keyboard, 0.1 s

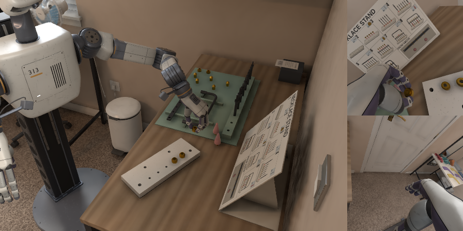R -437 656 547, -1 100 0, 39 0 -92, 96, tips 15 -12 123, 21 106 124, 4 106 125, -13 107 122, -28 104 102. L 79 781 906, 0 100 0, -86 0 51, 16, tips 15 -29 124, 24 -61 126, 6 -60 125, -10 -41 61, -21 -40 55. Base. Camera 897, 0 62 78, 100 1 0

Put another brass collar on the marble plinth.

L> a16 r1 s17 x15
